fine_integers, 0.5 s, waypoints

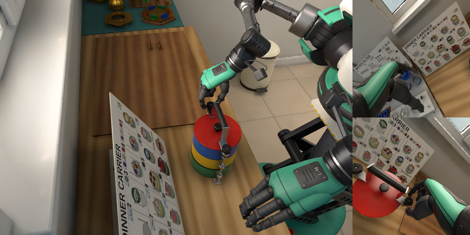R 506 -59 188, 0 2 -100, 100 -1 0, 17, tips 10 25 125, 21 70 126, 6 44 71, -10 40 63, -22 41 57. L 505 334 315, 0 0 -100, -100 0 0, 96, tips 15 12 123, 21 -106 124, 4 -106 125, -13 -107 122, -28 -104 102. Base. Camera 738 527 802, -14 -66 -74, -98 18 2
50612,-5856,18832,-22241,-21994,-139,1713,989,2464,12454,2099,6956,12573,627,4398,7107,-1007,4025,6342,-2184,4056,5675,50476,33384,31537,22213,-22207,-3,9600,1508,1204,12307,2108,-10567,12423,401,-10621,12530,-1251,-10690,12154,-2811,-10437,10222,0,0,0

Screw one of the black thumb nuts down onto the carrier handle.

50629,-5847,18797,-22241,-21992,-137,0,609,4251,12374,2566,5169,12327,626,4395,7025,-1011,4027,6312,-2132,4061,5588,50462,33375,31547,22217,-22212,-4,9600,1508,1204,12307,2108,-10567,12423,401,-10620,12530,-1251,-10690,12154,-2811,-10437,10222,5,0,3
